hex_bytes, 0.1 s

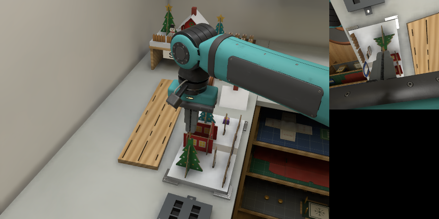R 60 502 594, 0 100 1, -94 0 35, 2. Camera 1497, -1 60 80, 100 1 0

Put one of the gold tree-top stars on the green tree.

8027FD833800800800FFF
